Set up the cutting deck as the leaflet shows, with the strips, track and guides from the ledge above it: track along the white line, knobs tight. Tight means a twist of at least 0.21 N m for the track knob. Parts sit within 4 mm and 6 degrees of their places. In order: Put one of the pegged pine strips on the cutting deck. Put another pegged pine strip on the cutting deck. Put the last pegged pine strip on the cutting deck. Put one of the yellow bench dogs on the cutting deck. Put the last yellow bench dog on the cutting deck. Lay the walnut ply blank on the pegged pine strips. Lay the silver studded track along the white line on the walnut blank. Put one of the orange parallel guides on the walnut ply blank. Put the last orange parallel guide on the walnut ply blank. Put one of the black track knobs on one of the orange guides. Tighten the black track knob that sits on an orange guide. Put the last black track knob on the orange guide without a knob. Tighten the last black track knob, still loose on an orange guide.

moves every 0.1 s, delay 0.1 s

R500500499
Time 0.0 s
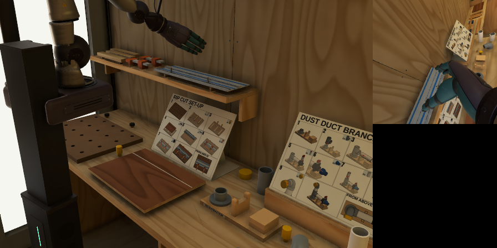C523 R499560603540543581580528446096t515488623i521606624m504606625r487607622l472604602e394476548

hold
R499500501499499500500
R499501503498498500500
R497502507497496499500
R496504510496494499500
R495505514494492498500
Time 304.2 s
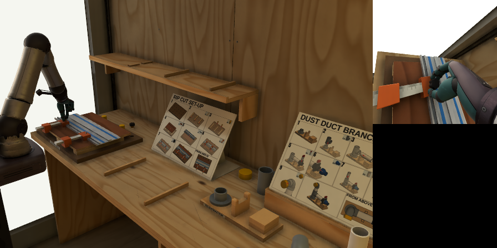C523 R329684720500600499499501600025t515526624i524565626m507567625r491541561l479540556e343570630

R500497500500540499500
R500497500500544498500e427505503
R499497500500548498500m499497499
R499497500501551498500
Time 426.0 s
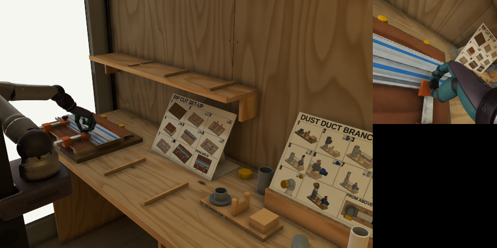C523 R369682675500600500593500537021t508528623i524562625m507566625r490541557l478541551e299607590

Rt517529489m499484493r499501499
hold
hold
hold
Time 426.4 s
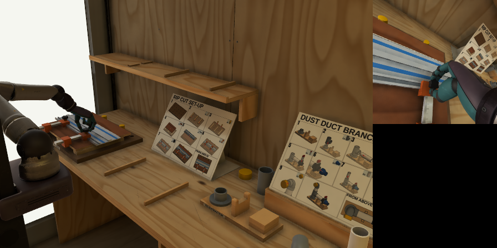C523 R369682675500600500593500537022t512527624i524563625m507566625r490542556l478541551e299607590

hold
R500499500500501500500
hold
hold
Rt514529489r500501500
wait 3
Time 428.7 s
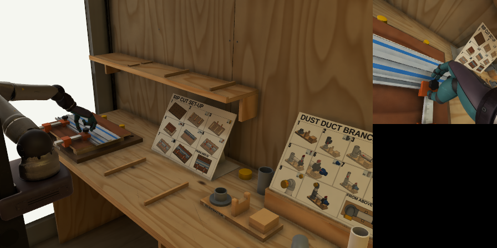C523 R369682675500600500593500536037t515520624i524573625m507573625r490540566l478539559e299607590

R501500497
R502501496499500501500t500506500i500495500m500494500
Rt500512500i500489500m500488500
Ri500489500
R501500498500500500500t500503499i499500500m500499499r500500499l501500500
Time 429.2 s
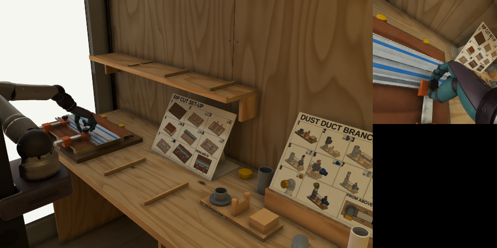C523 R369682675500600500593501536027t515525624i524568625m507567625r490540566l478539559e299607590

Rt501515495i499497498m499495496r500501498l501500498
Rt503527490i498491496m499489494r500500497
R501499499500501500500t503528490i498488496m499487495r500500497l501500497
R501499500500508500500t503528489i498487496m499487495r500500497
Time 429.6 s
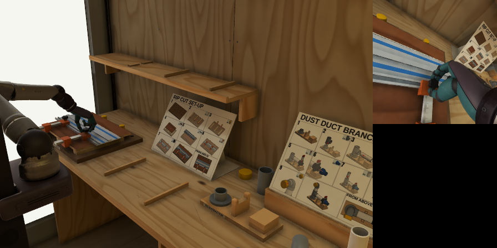C523 R369683675500600500593501537023t515528624i524566625m506566625r490540565l479539558e299607590

R501499500500515500500t503529488m499486494r500500497l501501498
R501499501500522499500r500500497l500500498
R502499501500525500500m500486494r500500497l500500498
R502499500500526500500e502526517
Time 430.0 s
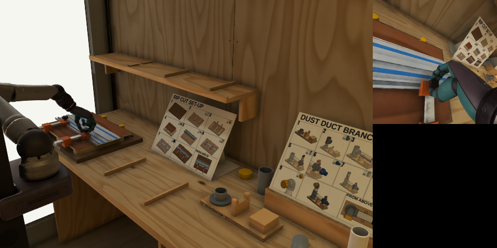C523 R369683675500600500597500522022t511529623i523565624m505566625r490540561l479540555e299612593

R502499500500525500500t509529489r500501497l500501498
R502499500500519500500
Rt513529489l500501498
R501499499
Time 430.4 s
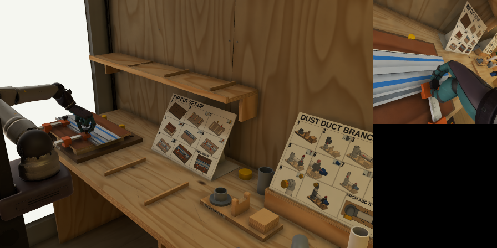C523 R369683675500600500600500500021t507529623i524563624m506567625r490541558l479540553e299617596

Rt515530488r500501499l500501499
hold
Rt516530488m499484493l500501499
Rt517530488r499501499
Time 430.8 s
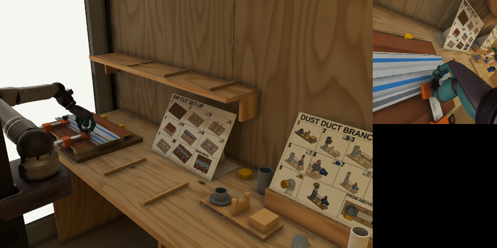C523 R369683675500600500600500496021t508529623i524563624m506567625r490541557l478541551e300618597

hold
hold
hold
Rt517531487m500485494r500501500
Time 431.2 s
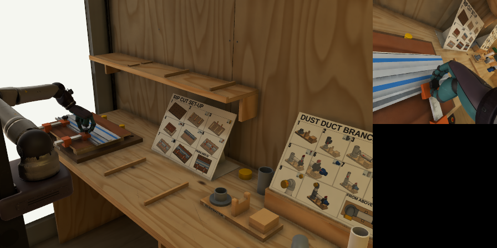C523 R369683675500600500600500496022t509528623i524564624m506566624r490542556l478542551e300618597

hold
hold
hold
Rt518531487i497488496
hold
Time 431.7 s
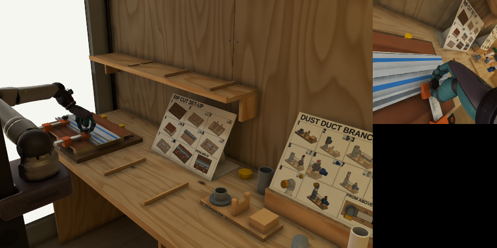C523 R369683675500600499600500496022t510528623i524564624m507566625r490543556l478542551e300618597

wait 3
Rt510516495i499494498m499492497
Rt500501500i500499500m500499500
Rt500498500i500502500m500502500
Rt501496500i500505500m500504500
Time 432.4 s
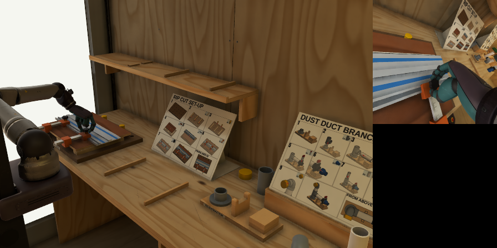C523 R369682675500600500600500496024t509526624i524564625m506567625r490543556l478542551e300618597

Rt503493500i500508500m500507500r500499502l500499501
R500499499t505494500i500507500r500498504l501497503
Rt504497501i500504501m500502501r500499503l500499504
Rr500499506l501499503
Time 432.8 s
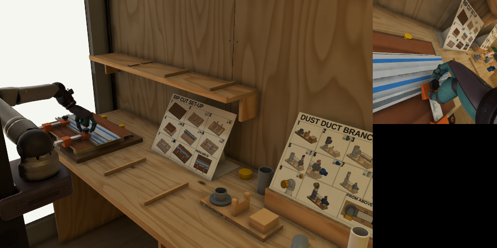C523 R369682676500600500600500496037t512521624i524572625m507573625r490542558l478540552e300618597

Rm500499500l501500506
Rt501501500r500499505
Rr500500502
Rr500500502l500500501
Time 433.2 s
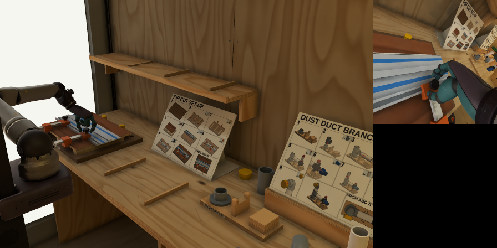C523 R369682675500600500600500496037t515520624i524573625m507573625r490540565l479539559e300618597

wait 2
R500499497
R501498496t500505500i500495500m500495500
hold
Ri500494500m500495500
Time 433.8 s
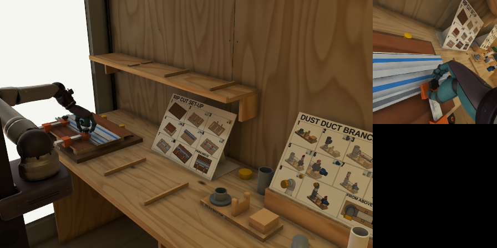C523 R369682675500600500600500496032t515523624i524571626m507570625r490540566l479539559e300618597

R500499498t500504500i500494500m500495500
Rt500499500i500494500m500495500
Rt499500500i500499500m500499500
Rt501513497i499494498m499495498r500500499l500500499
Rt502526492i498489496m499490495r500500497l500500497
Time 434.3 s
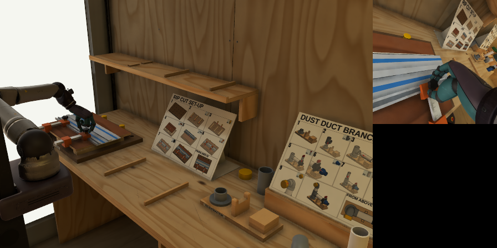C523 R370682675500600500600500496027t515524625i524565626m507566626r490540566l479539559e300617596

Rt503534487i497484494m499485493l501500497
R499499500i497484494r500500497
R498499501i497483494m500484493r500500497l501501498
R498499501l501501498
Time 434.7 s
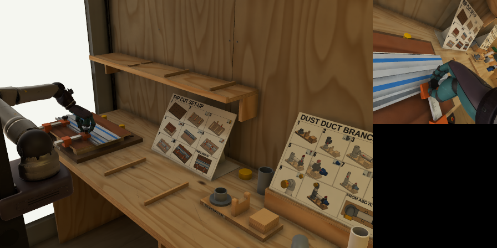C523 R369682675500600500600500496022t516528624i523565625m506565625r490540562l479539556e300618596

Ri498482494r500500497l500500498
Rl500500498
Rr500501497l500500498
hold
Rr500501498l500501498
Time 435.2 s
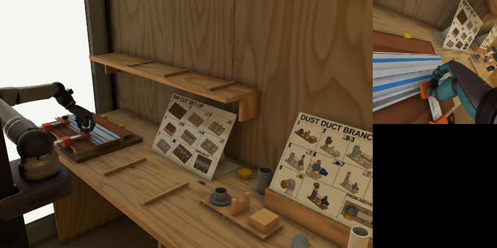C523 R369682675500600499600500495022t515528624i524565625m507566625r490541558l479540553e300618597

hold
R498498501r500501498
R497498502
hold
hold
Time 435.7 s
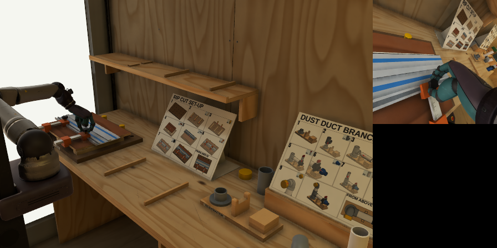C523 R369682675500600499600500495022t516528624i524565625m507565625r490542556l478541551e300618597

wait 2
R501500499
R501501498
R502502497
R503502496
R504502495
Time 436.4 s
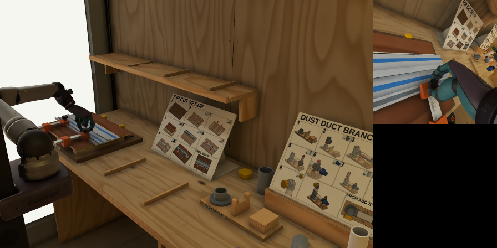C523 R368682676500600500600500495022t516527624i524564625m507565625r490542556l478541551e300618597

R504502495500501500500
R504502495
hold
hold
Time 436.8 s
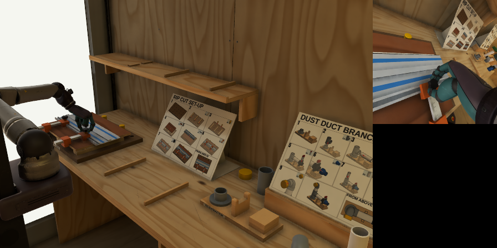C523 R369682675500600500600501495022t516527624i524564625m507565625r490542556l478541551e300617596

hold
R503502496t501533487i498484494m498486494r499501500l500501500
hold
R504502495
hold
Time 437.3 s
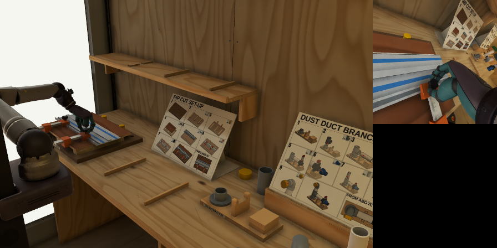C523 R369682675499600500600501495022t516527624i525564625m506564625r490543556l478542551e300617596

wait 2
R501501498
R500499499t501525491i497488496m500489496
Rt500509498i499496499m500496499
R500499499t500499500i500501500m500501500
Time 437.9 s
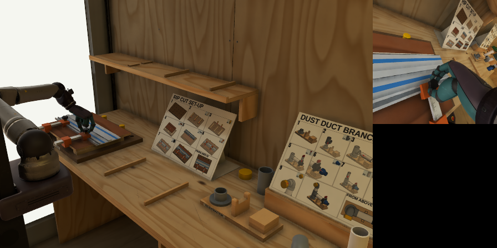C523 R369682674499600500600501495022t516527624i525564625m505565625r489543556l478542551e300617596

Rt500497500i501503500m500503500
Rt500495500i500505500m500505500
Rt500491500i500511500m500511500r500499502l501498503
R500499499t499493500i499509500m500508500r500498506l500499503
Rt499497500i499505500m501504500r500499504l500499504
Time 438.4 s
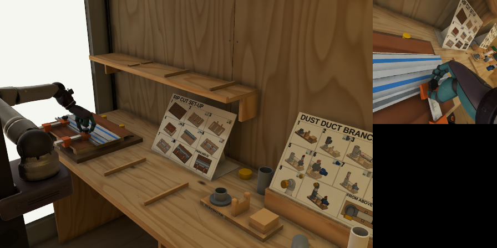C523 R369682674500600500600500495035t516521624i525570625m506571625r490543557l478542552e300617596

Ri499501500l500499502
Rt500501500r500500502l501498504
Rl501499504
hold
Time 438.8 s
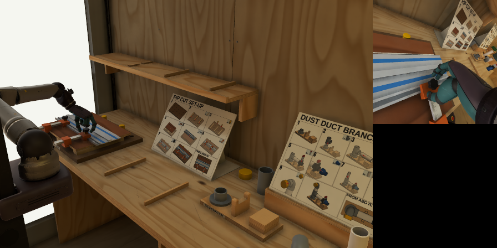C523 R369682674500600500600500495042t515518624i524575625m506575625r490541562l478539557e300617596

Rr500500502
hold
Rr500500502
hold
Rr500500501
R500498499r500499501
R500489499
R500478499
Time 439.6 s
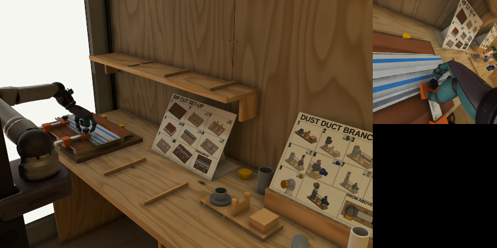C523 R369682674500600500600500495042t515518624i524575625m507575625r490540565l478539559e300617596

R500469499
R500464498t500494500i500506500m500507500e502487496
R498455497t500486500i500514500m500514500
R495446494
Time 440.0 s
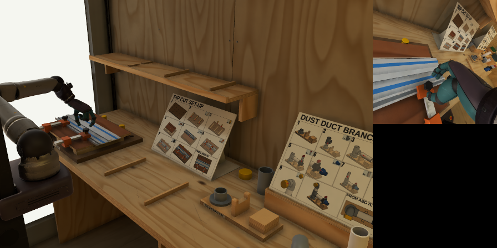C523 R369671674500600500600500495054t515513624i524582626m507581625r490540566l478539559e300612595

R493439493
R493438492
R495454494
R497473495
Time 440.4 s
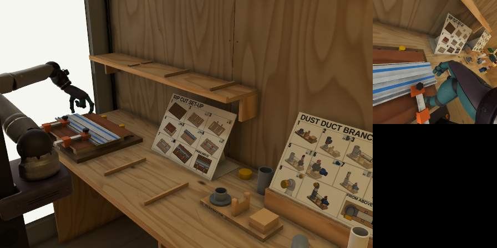C523 R367655673500600500600500495070t515504624i524589625m507589625r490540566l478539559e301606592

hold
hold
hold
hold
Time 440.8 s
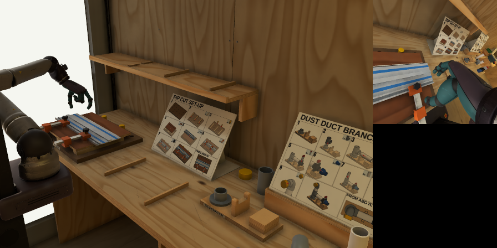C523 R367650672500600500600500495070t515504624i524589625m507589625r490540566l478539559e302603590

hold
hold
hold
hold
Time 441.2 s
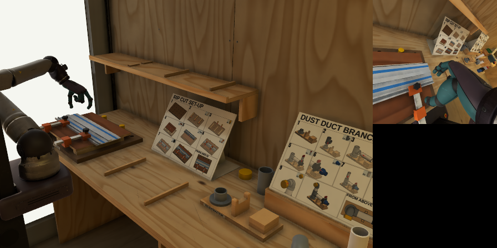C523 R367650672500600500600500495070t515504624i524589625m507589625r490540566l478539559e302603590

hold
hold
hold
hold
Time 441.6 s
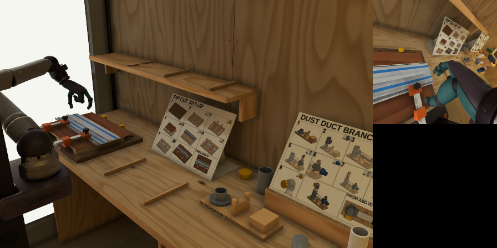C523 R367650672500600500600500495070t515504624i524589625m507589625r490540566l478539559e302603590

done
